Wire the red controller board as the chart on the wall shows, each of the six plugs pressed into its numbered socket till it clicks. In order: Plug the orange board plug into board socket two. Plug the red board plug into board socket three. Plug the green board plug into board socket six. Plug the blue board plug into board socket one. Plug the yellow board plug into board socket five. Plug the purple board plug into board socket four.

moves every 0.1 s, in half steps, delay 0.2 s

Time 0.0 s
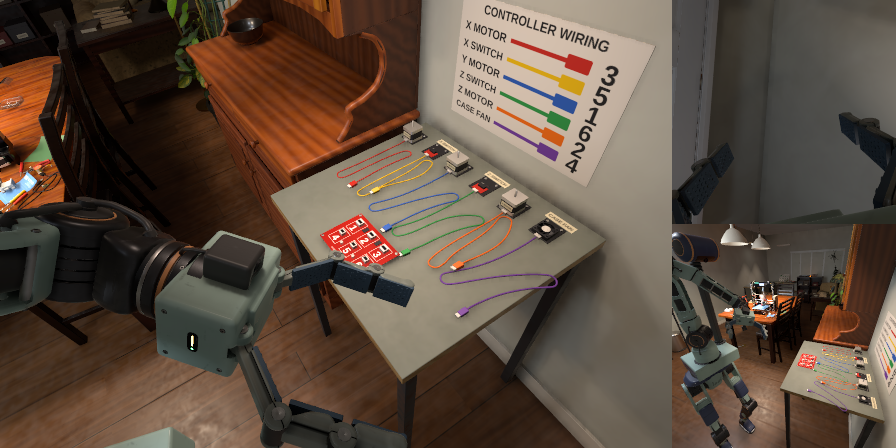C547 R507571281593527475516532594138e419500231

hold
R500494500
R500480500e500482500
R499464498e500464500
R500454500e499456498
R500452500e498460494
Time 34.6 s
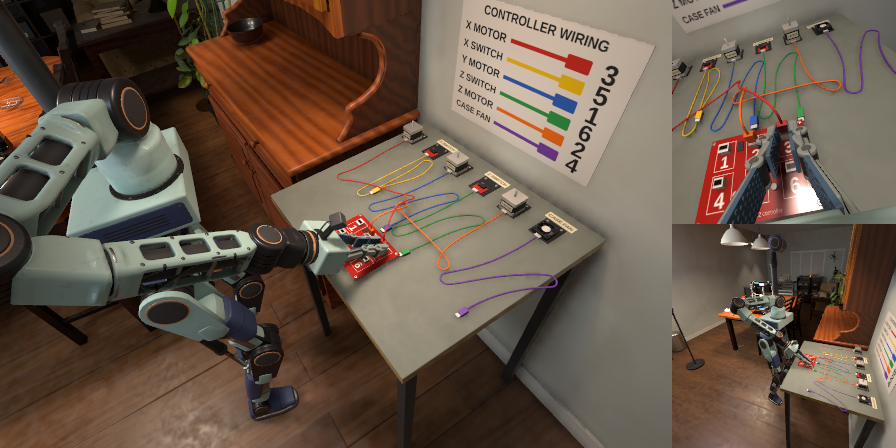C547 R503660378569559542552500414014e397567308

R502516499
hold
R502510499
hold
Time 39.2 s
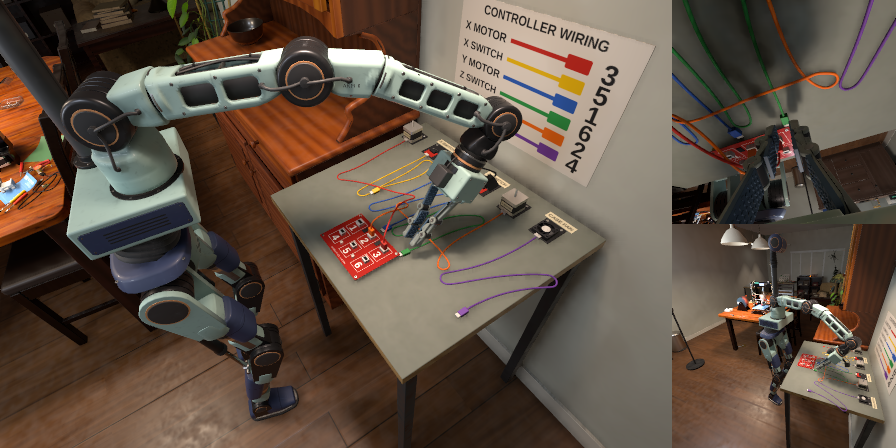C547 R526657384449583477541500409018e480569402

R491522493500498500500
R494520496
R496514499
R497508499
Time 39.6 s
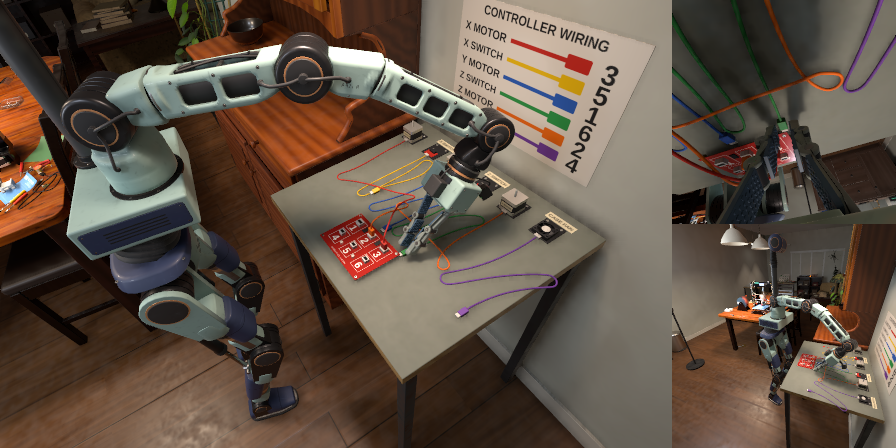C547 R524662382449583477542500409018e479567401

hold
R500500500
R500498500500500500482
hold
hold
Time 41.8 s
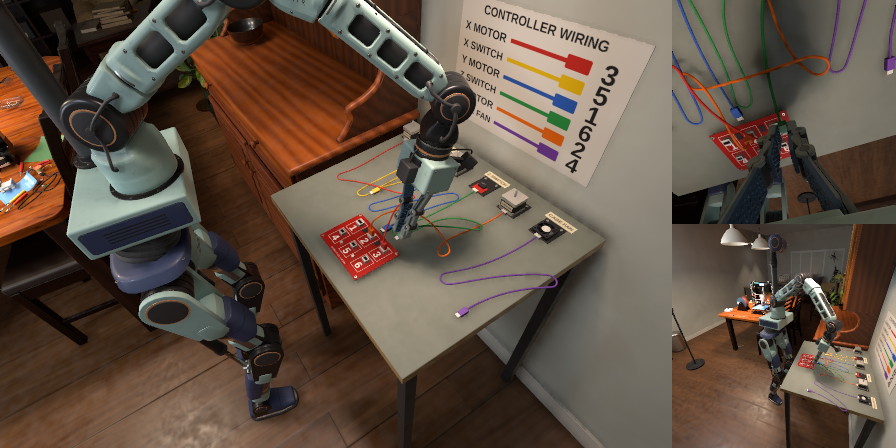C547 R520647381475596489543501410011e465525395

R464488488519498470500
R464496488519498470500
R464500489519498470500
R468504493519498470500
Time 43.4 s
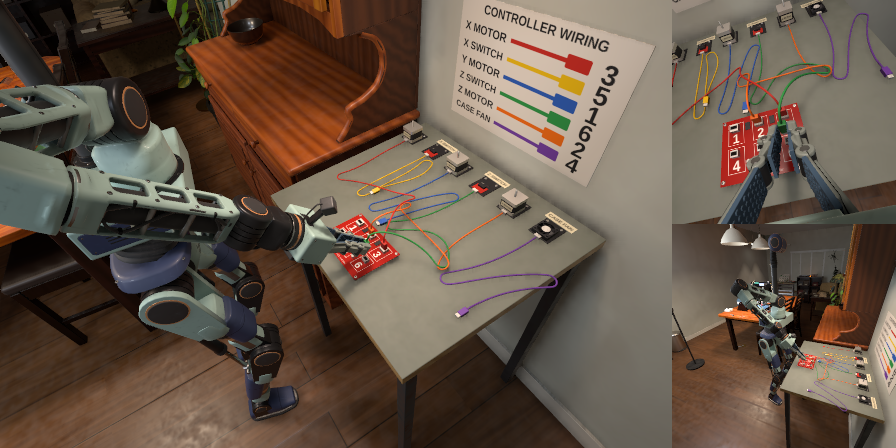C547 R494652372561570537551501414011e397542314

R496526501506500492500
R498518501
R497510499
hold
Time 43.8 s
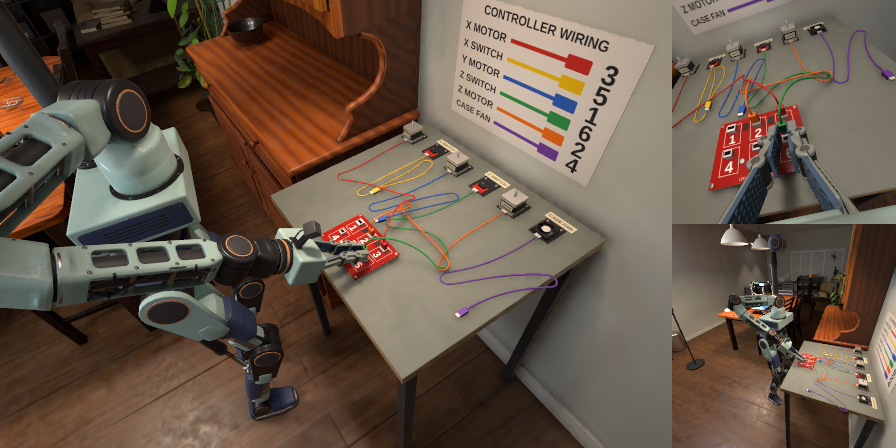C547 R493657371570557542551500414011e381566308

hold
hold
R499504503501502497500
R499508503502504493500
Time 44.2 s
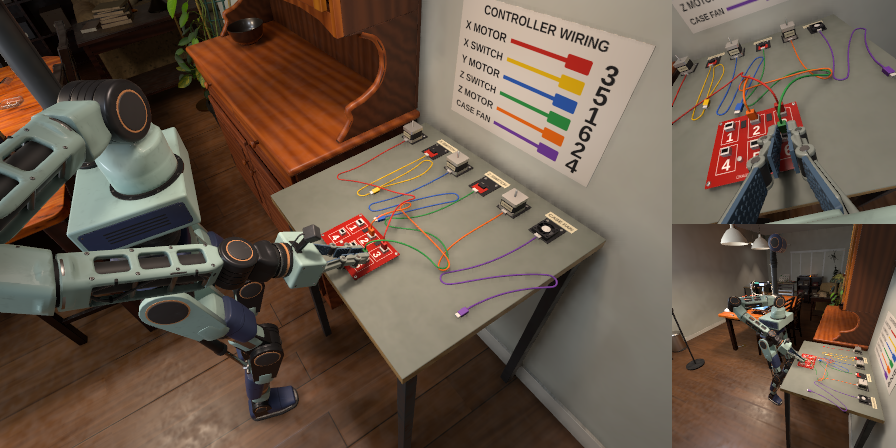C547 R492659371570558542551501414011e381567308

R499508503
R499506503
R500506500
R502506499
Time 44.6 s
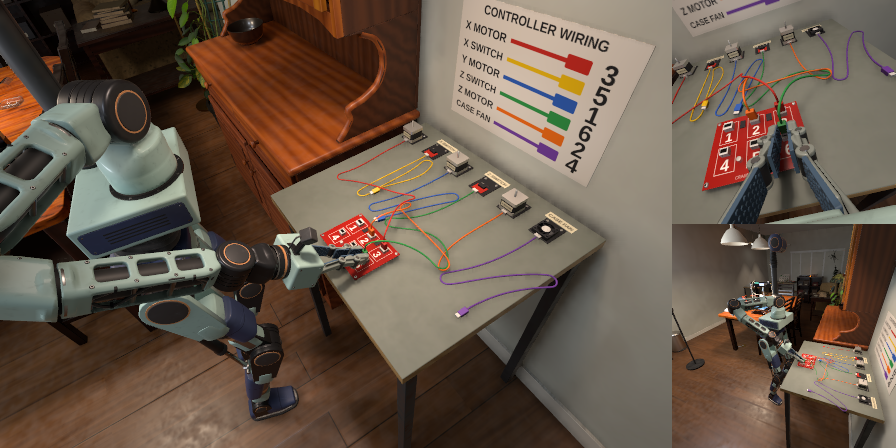C547 R492660371573555541549500413011e378572308

hold
hold
R502508499
R502510499
R502512499
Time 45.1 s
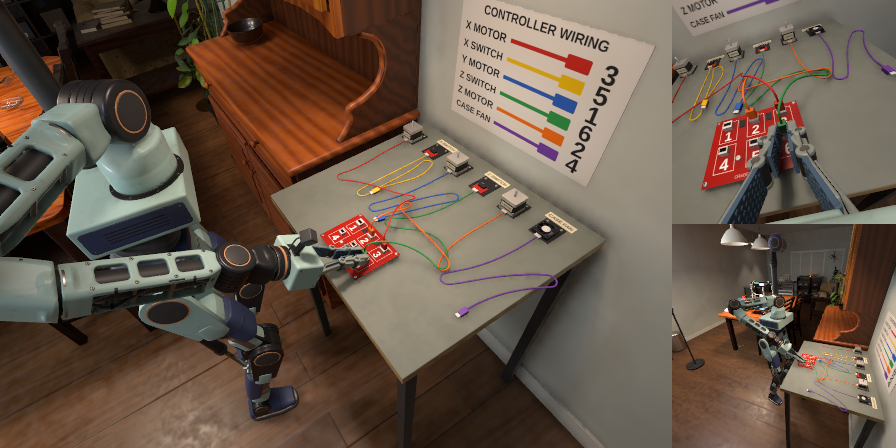C547 R492661371573555541550500413011e378573308

R502514499
R502516499
R502518499
hold
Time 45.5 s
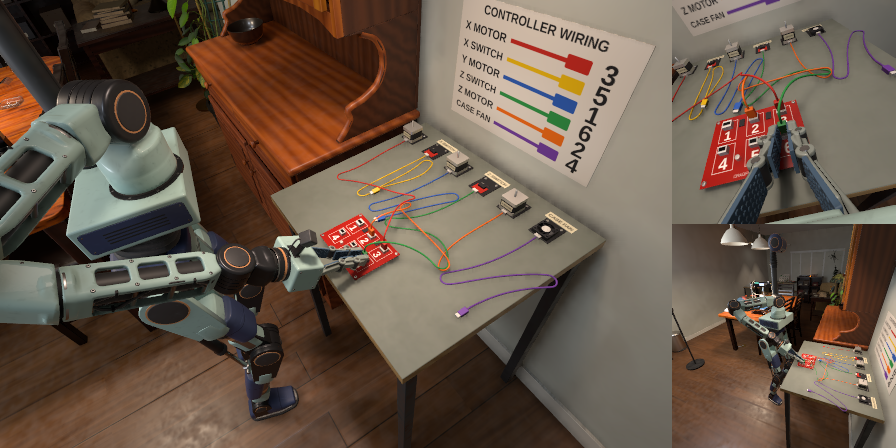C547 R492661371573554542550500413011e377574308

hold
R502504499
R502500499499500503510
R502498499
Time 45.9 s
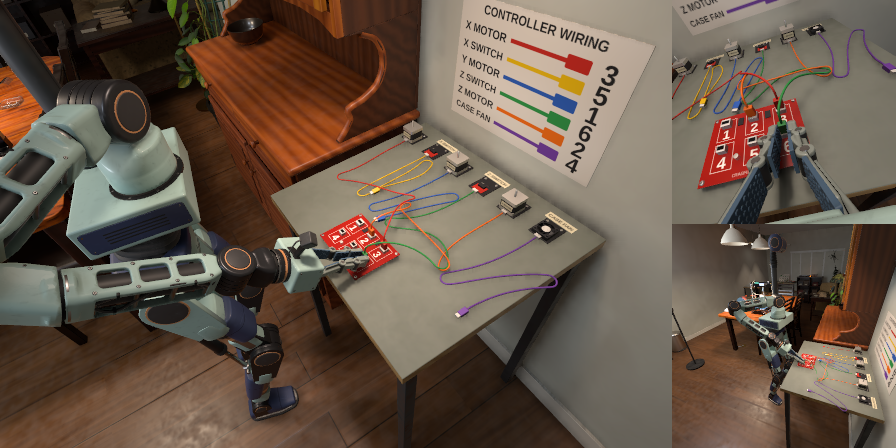C547 R492662371573554542550499413011e377576308

hold
hold
hold
hold
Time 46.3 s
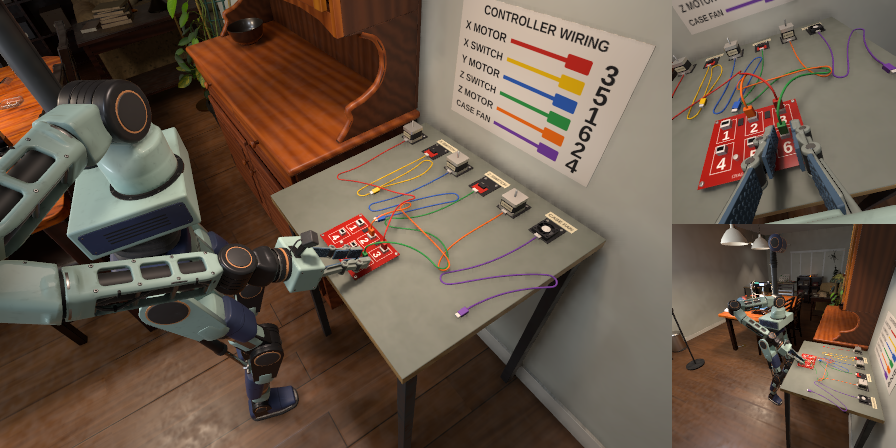C547 R492662371573555541550499413021e378574308

R492490496498500505500
R485476493495502510500
R485466495492502520500
R491460499490502527500
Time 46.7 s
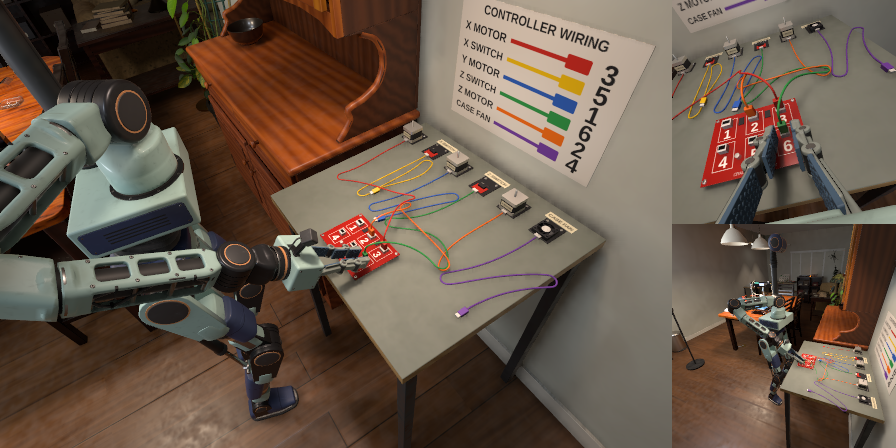C547 R492661371572556541550500413021e379571308

R500454506488502532500
R504452511486504533500
R511454517484504533500
R515458524485502535500
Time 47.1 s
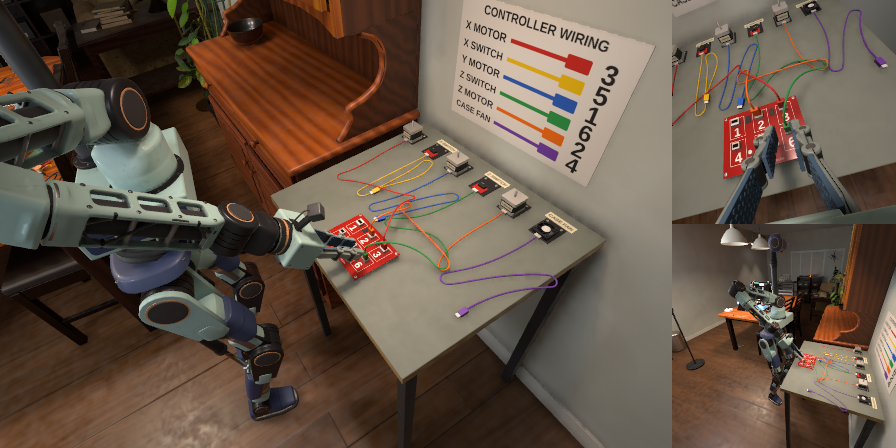C547 R490650371559573534547503412021e394540314

R519466529486502531500
R519474529488502526500
R519478529490502525500
R522482531489504523500
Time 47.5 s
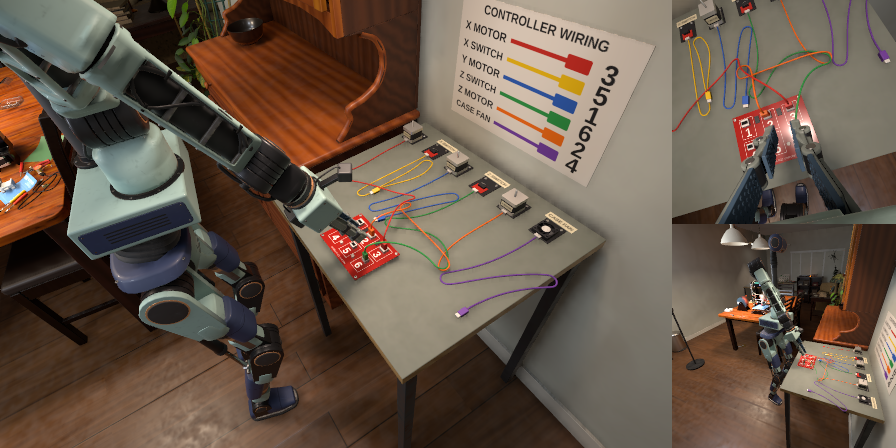C547 R493642376543587525544504410021e418508343

R521486535489504523500e547476615
R520490538489502523500e543490597
R523496545487502528500e551502594
R527500556484502533500e559516594
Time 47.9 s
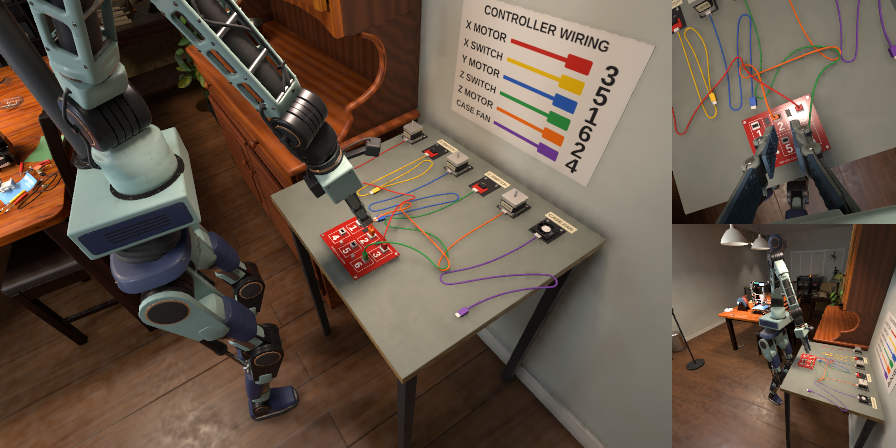C547 R499637384526595517541505409021e430499371

R526508561482504534500e563528586
R523514560482504532500
R521522558484504531500
R520528556486504533500
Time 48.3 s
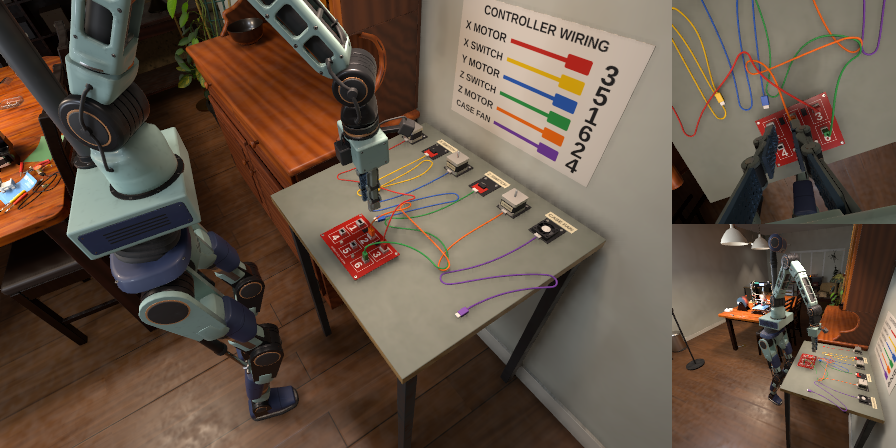C547 R504638397502600506537505407021e442502390

R518532551486504533500
R516534543486504533500
R515536535486504533500
R514536527486502531500
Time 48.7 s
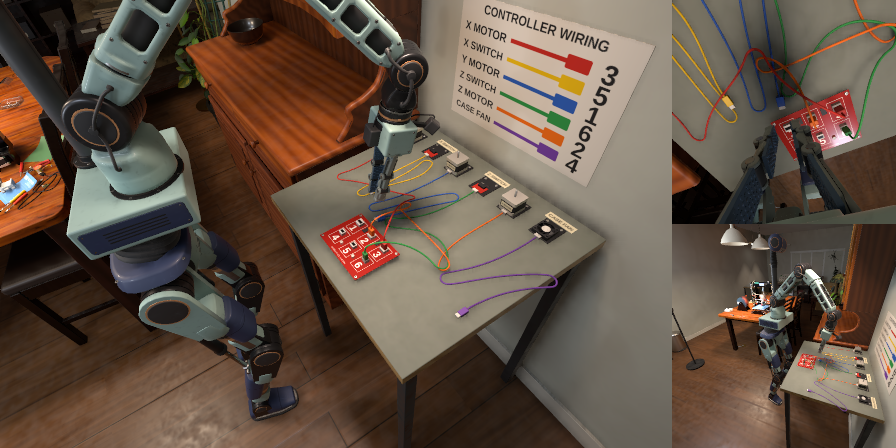C547 R508643407481598497534504406021e457515403

R512536521486502531500
R511532513487504530500
R510526505490504525500
R509520495492502520500
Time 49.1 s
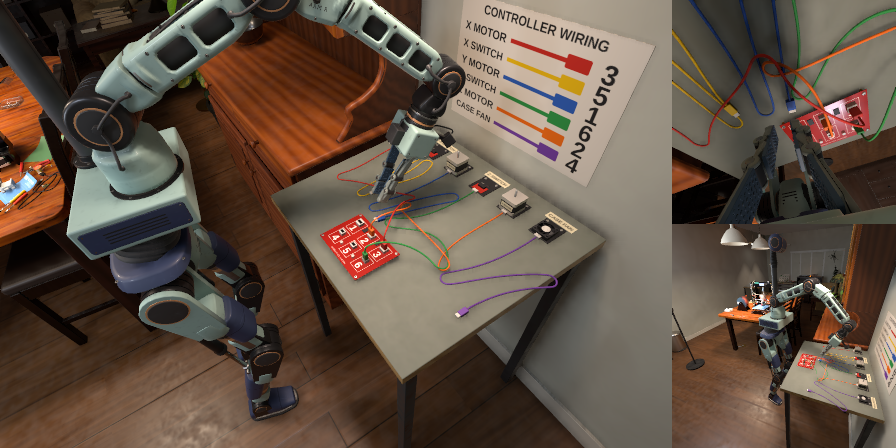C547 R512651414454588486530501405021e471537412

R512518481
R516518473499500503500
R508510482
R501506496
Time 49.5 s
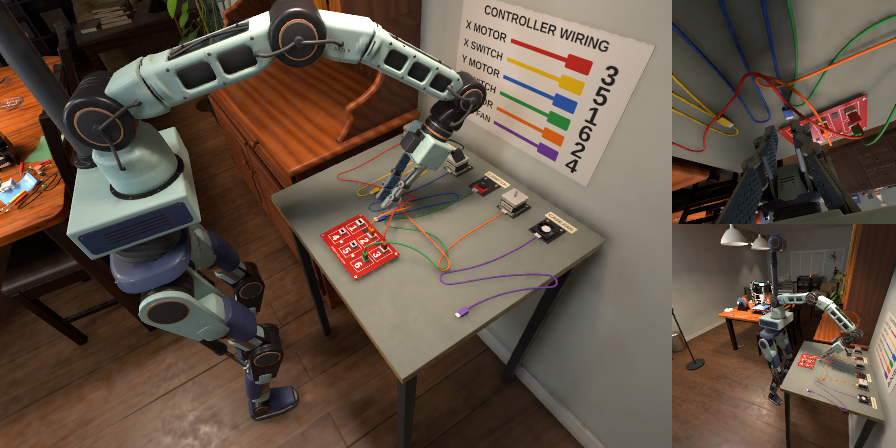C547 R514656412444581483529500404021e477557413

hold
hold
R495512498
R488522496500498500500
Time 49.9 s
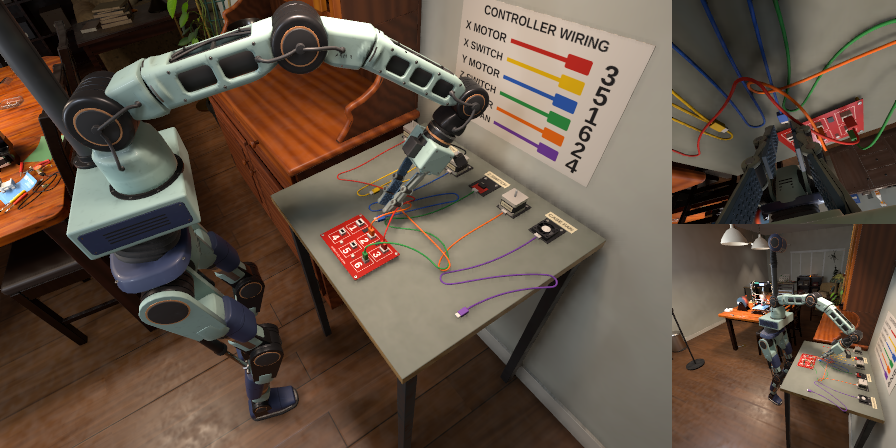C547 R514657411444581483529500404021e477559412

R488524496
R493522498
R493518498
R495512498
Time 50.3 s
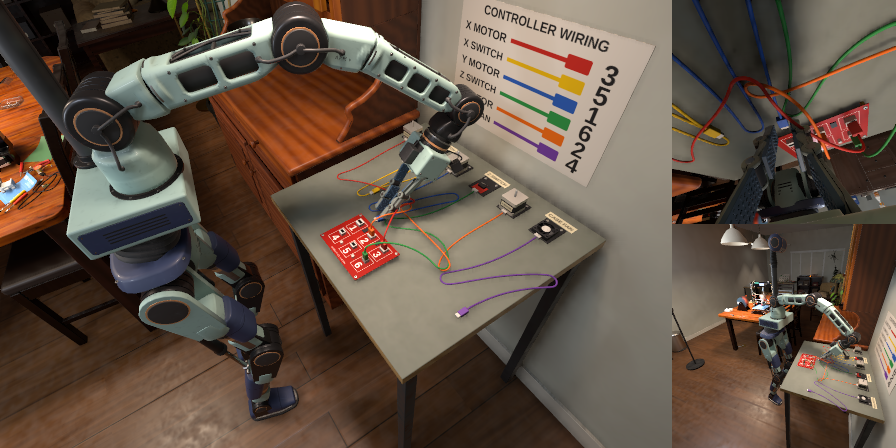C547 R513661410444581482530500404021e477559412

hold
R500502500
R500502500500500500479
hold
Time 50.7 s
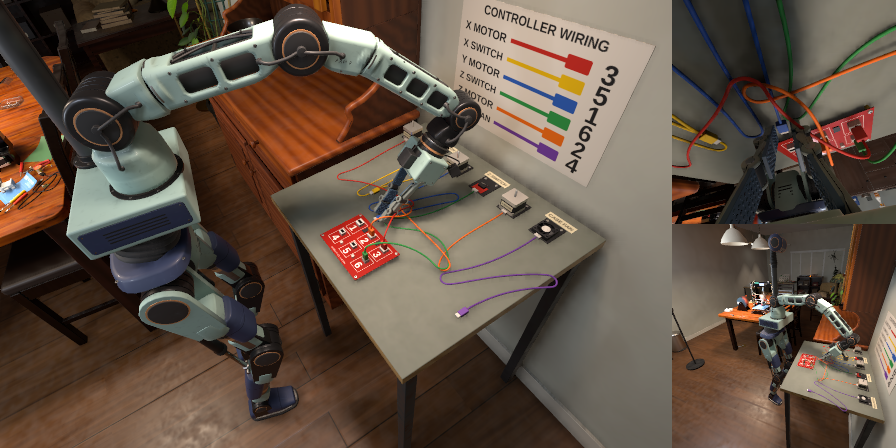C547 R512663410444581482530500404021e478560412

hold
hold
hold
hold
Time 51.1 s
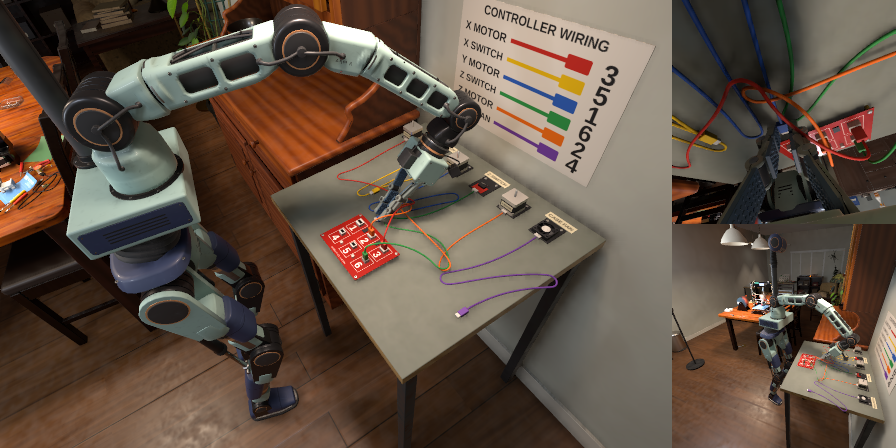C547 R512664410444581482530500404014e478560412

hold
hold
R498486501502498495500
R496470499507498489500
R492458496510498480500
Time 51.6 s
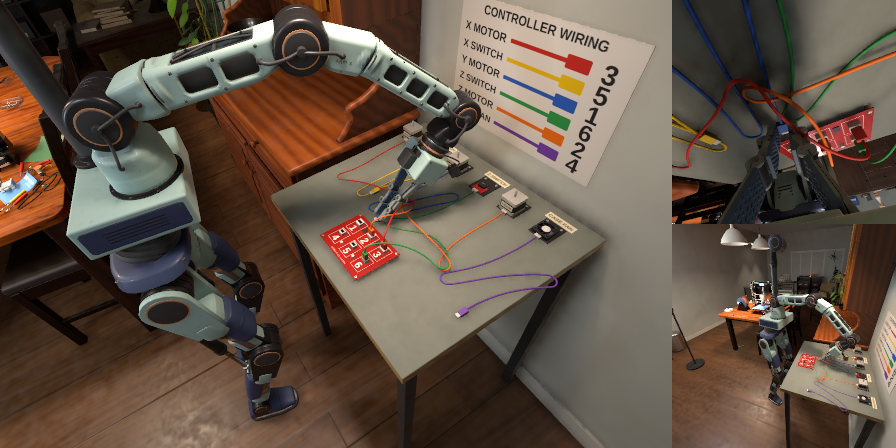C547 R512663410444581482530500405014e478560412

R490456495512498474500
R485456495514496469500
R482460492514496469500
R480466490514498469500
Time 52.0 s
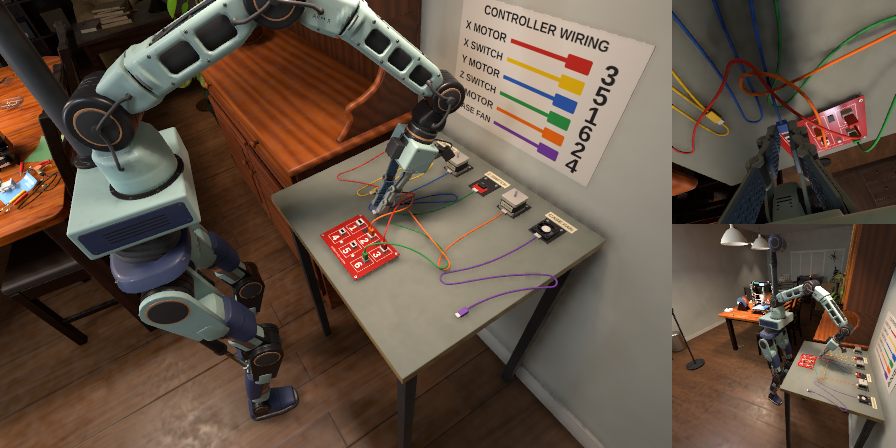C547 R510655409459590488532502405014e472540410

R478472491516496469500
R477478489516496467500
R477482489516496467500
R476490492516496469500
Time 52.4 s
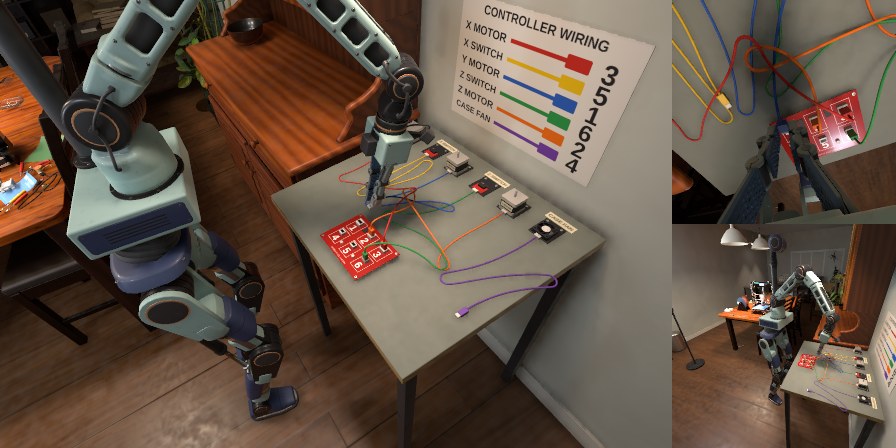C547 R506648407483599498536504407014e459517403

R478494491514496469500
R480498490516496469500
R480502490516496469500
R480506490516496469500
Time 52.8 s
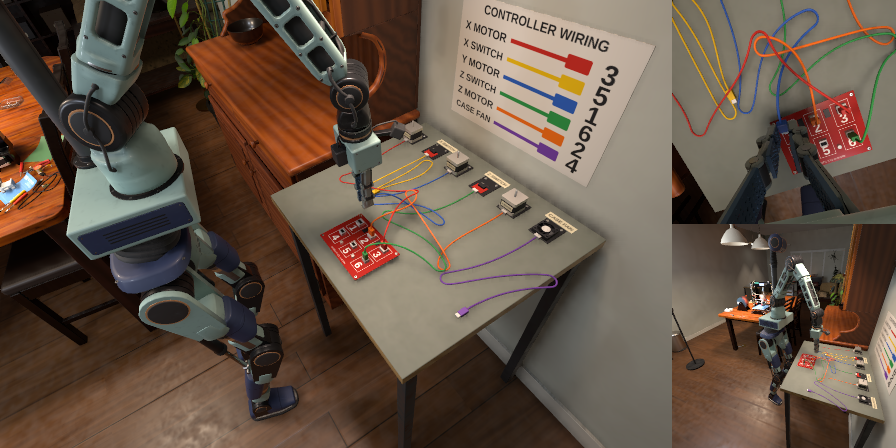C547 R501645405508599509540505409014e447504394

R480510490516496469500
R482514492516496469500
R485514493518496466500
R487516494518496466500
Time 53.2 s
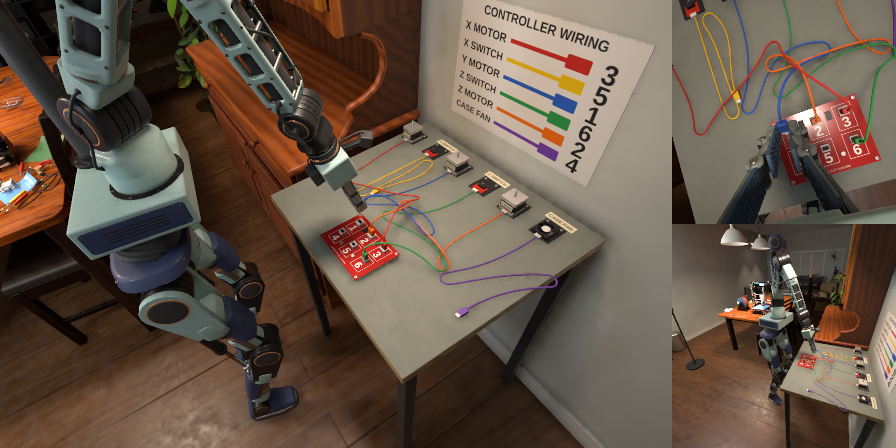C547 R496647402528594519544505410014e440503376

R490516495518496466500
R492520496518496466500
R492522496518496466500
R492520496516496469500
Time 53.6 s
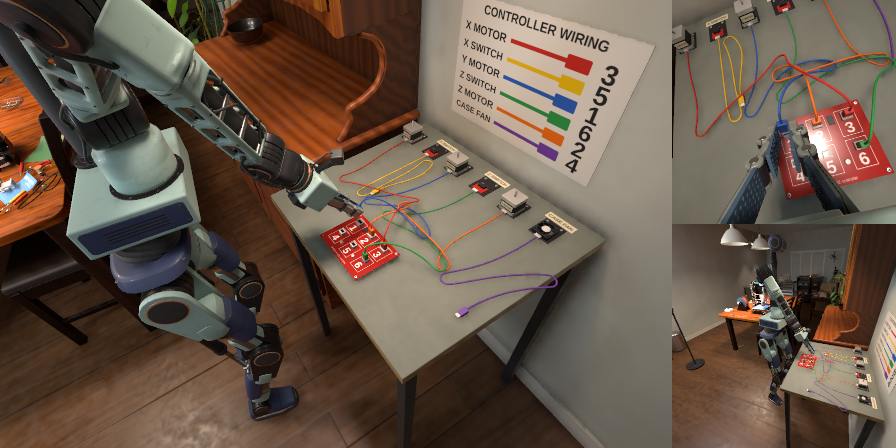C547 R493651400552580531548503412014e435516345

R490518497514496474500
R493520498510498481500
R497522499505500490500
R498518501
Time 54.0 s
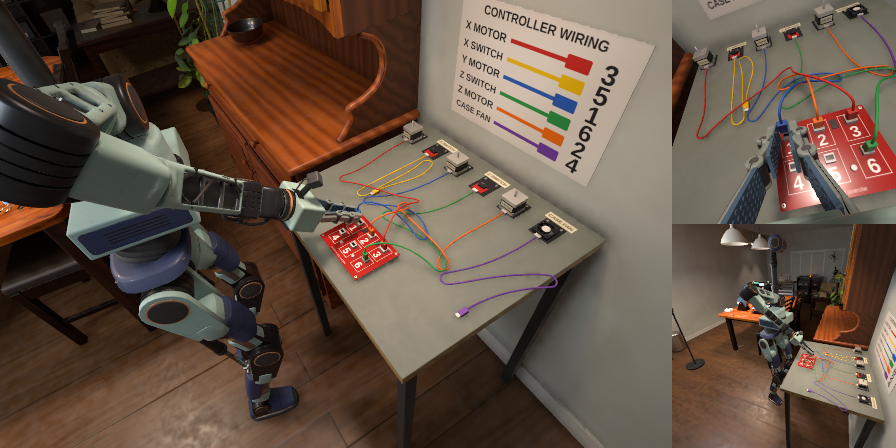C547 R490656399566563541551502414014e425541321

R500510500
hold
hold
hold
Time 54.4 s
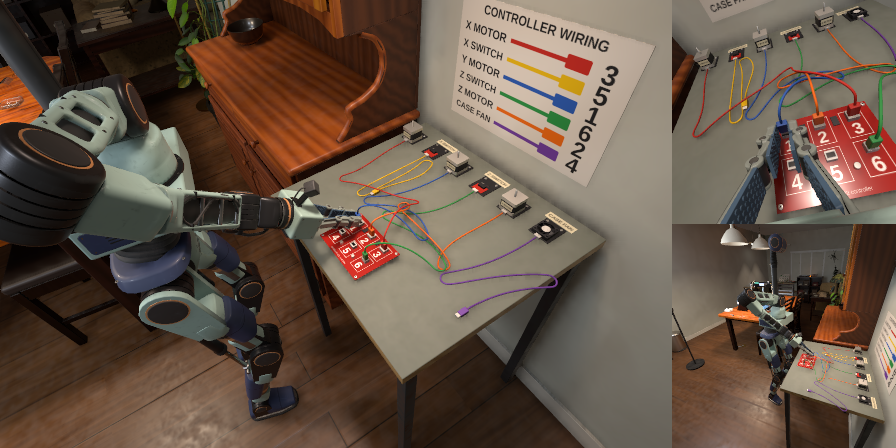C547 R490659399568560541551501414014e423550317

R503498501502500495500
R507498502504502492500
R505502502502502495500
R503504501
R500506500
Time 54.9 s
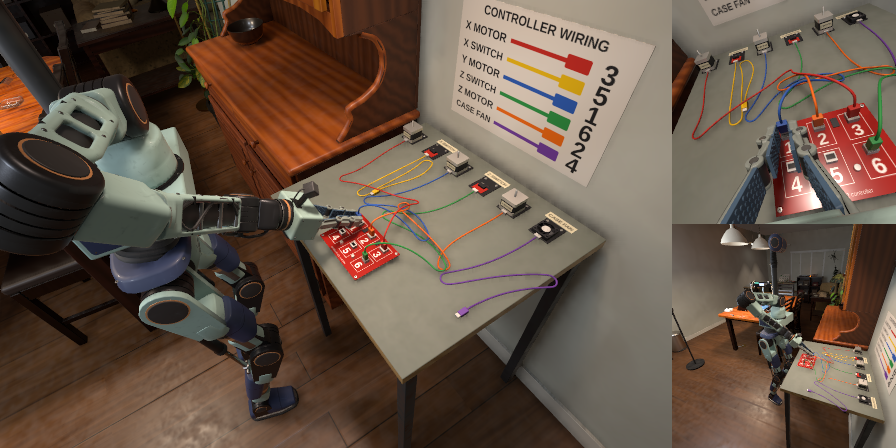C547 R491659399570558542551501414014e421552316

R500506500
R501506502
R500506500
hold
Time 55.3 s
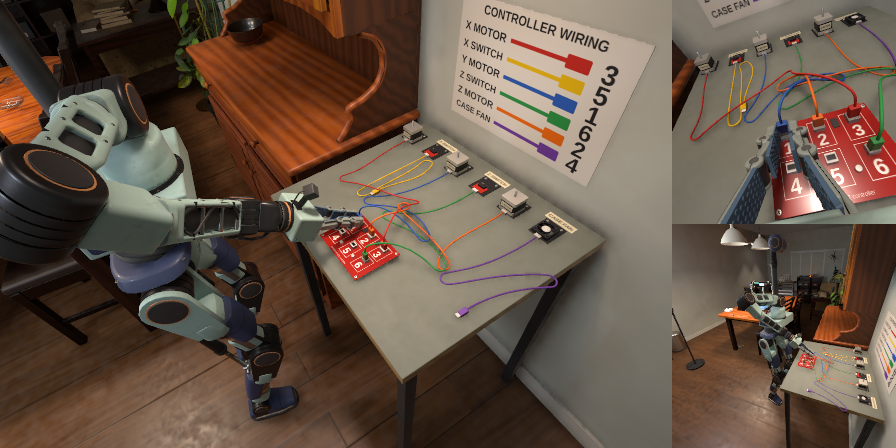C547 R491660399571557542550501414014e421555315

hold
R501508502
R501510502
R501514502
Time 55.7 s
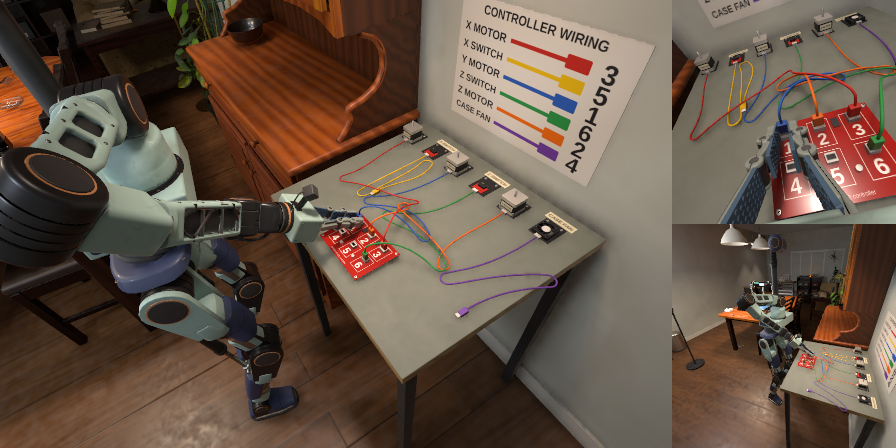C547 R491660399571557542550501414014e421555315

R500516500
R502516499
R503518501
hold
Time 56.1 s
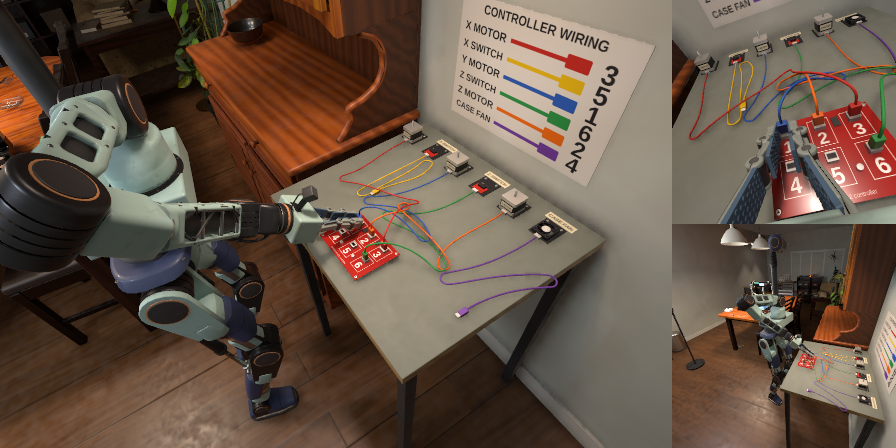C547 R491661400572556542550500414014e421557315

hold
R500506500
R500500500499500503510
R500498500499500503507
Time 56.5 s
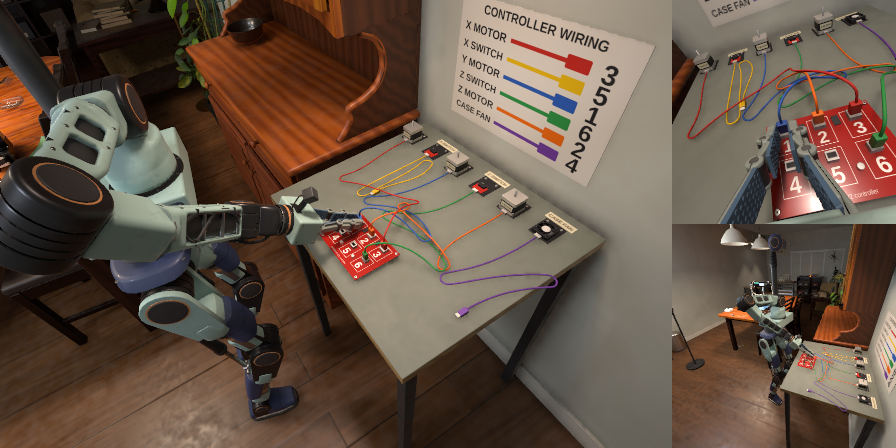C547 R491662400572556542550500414014e421558315

hold
hold
hold
hold
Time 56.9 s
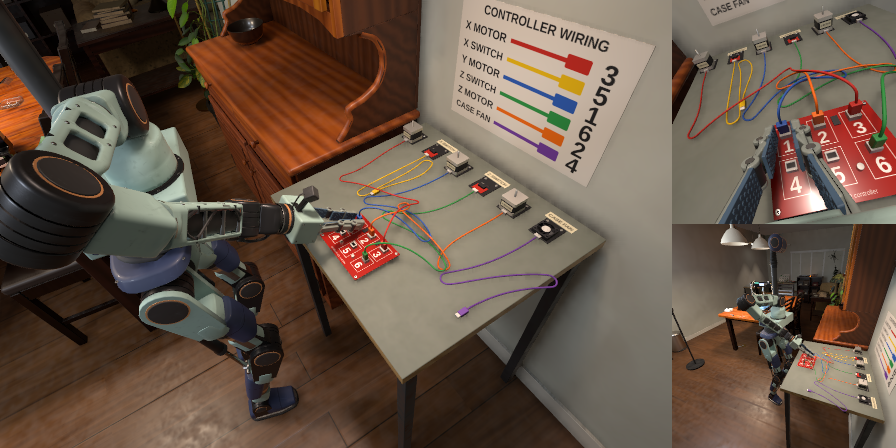C547 R491661400571557542550500414021e422556315

R492490496498500505497
R488480491493498511500
R496470489488498519500
R509464488484500527500
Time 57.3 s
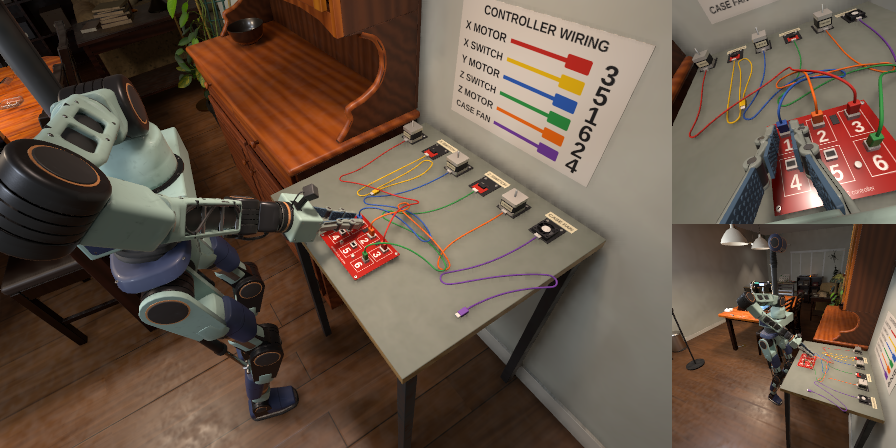C547 R490660399569559541550501414018e422554316

R508458499481500530500
R503456509479498531500
R506460517478498533500
R512464521480500533500
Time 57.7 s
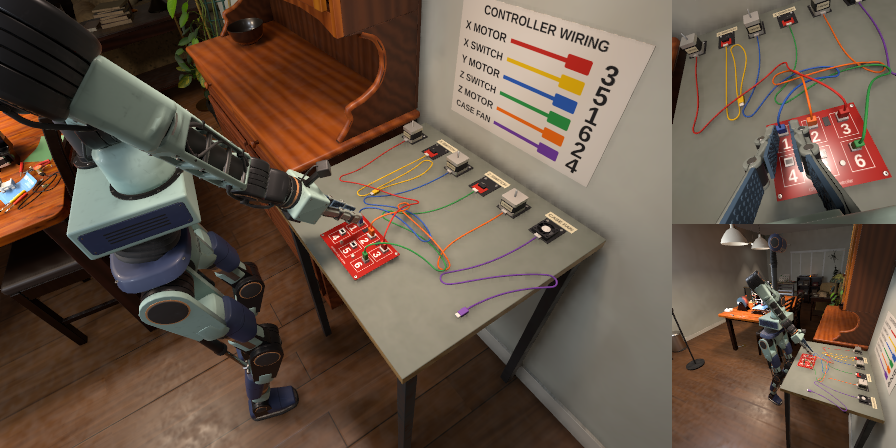C547 R491651398556576533551500414018e429526333

R515468524482500528500
R518474526483500525500
R520480527485500522500
R521484529485498522500
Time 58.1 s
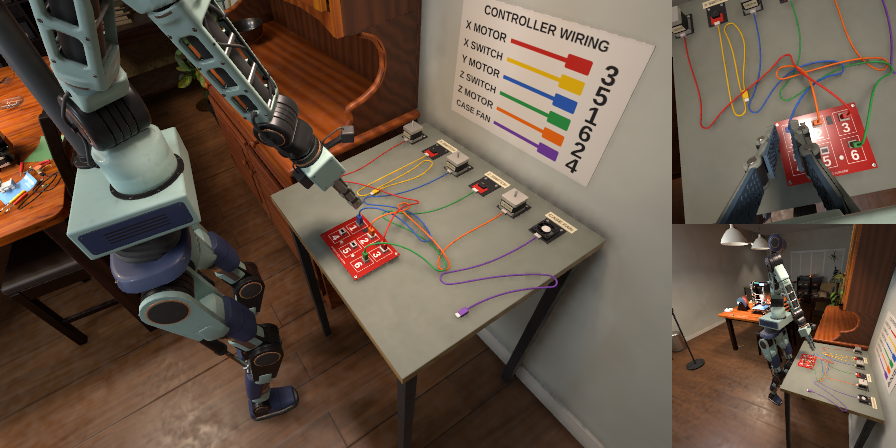C547 R494643403537590522551500414018e434503365

R521486529485498522500
R525488534485500522500e520506586
R529492540482500526500e533520575
R534496547479500531500
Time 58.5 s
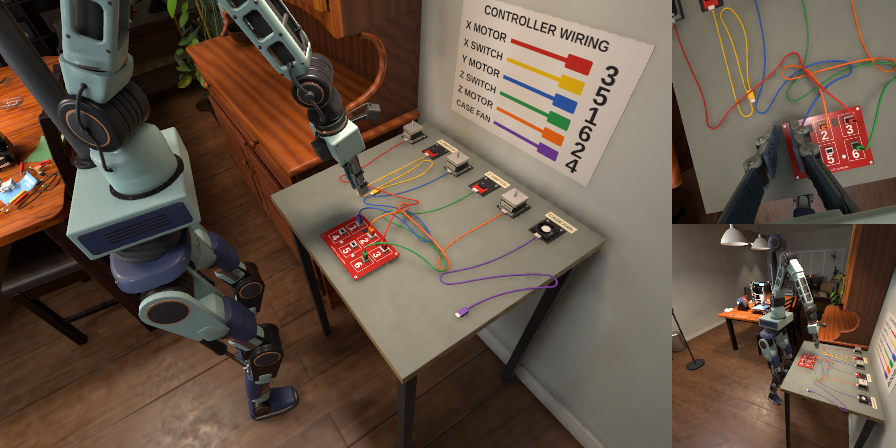C547 R499639410520597513552500415018e437498391

R536504553477498532500
R532512552479498531500
R530516553479500531500
R528522549479500531500
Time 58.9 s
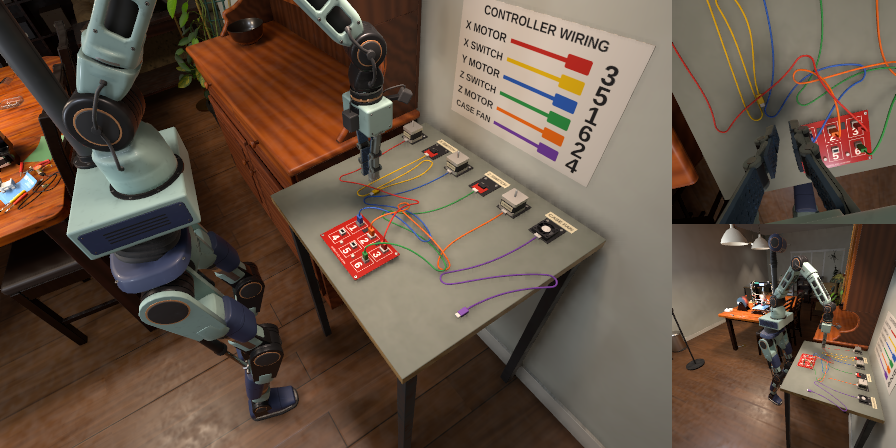C547 R505638420500600500552500415018e446505407

R526528548479498531500
R520532539481498530500
R516536533483498529500
R513540525483500529500
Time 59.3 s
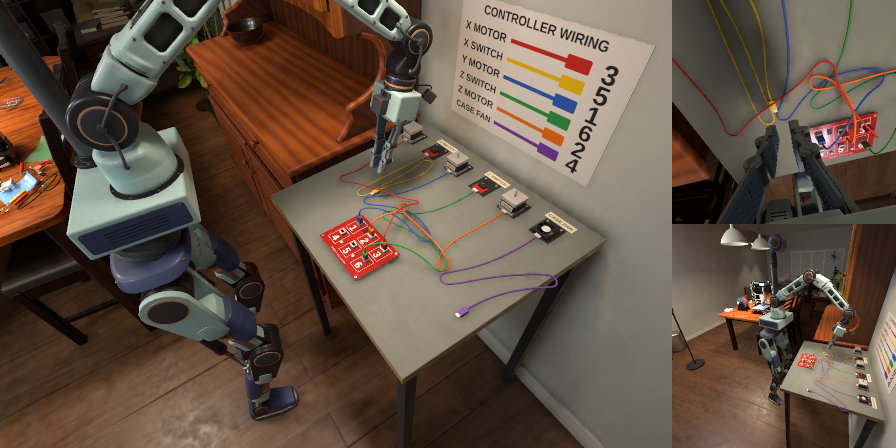C547 R511643431476596484553499415018e461524420

R510538516484500527500
R502536506488498521500
R493536498492498513500
R490532495
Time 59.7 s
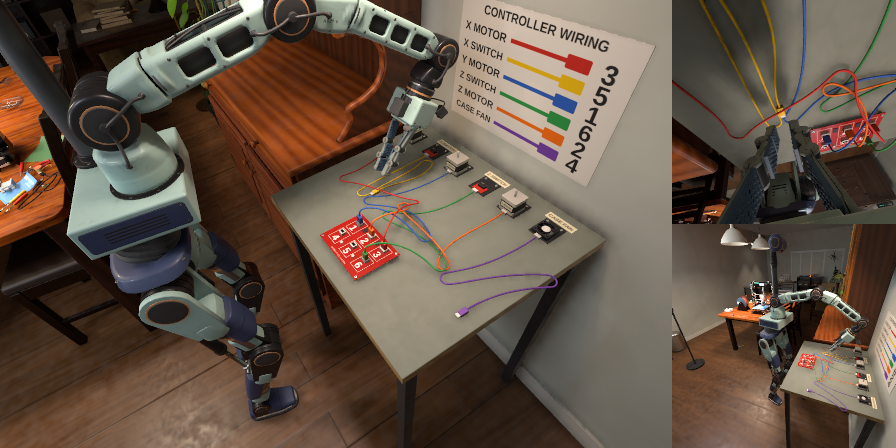C547 R514652437454584471553500415018e471553429

R494520496
R497508497
hold
hold
